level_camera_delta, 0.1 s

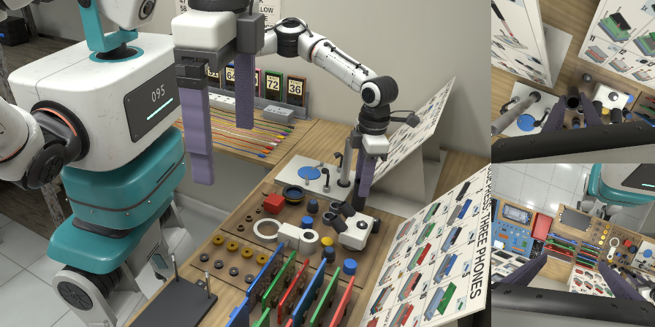R -29 247 420, 0 100 0, 33 0 94, 128. L 286 594 782, 0 100 0, -1 0 -100, 35. Base. Camera 1503, -1 55 83, 100 2 0

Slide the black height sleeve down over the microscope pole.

R500500500 L499453522500500500487 B500500500
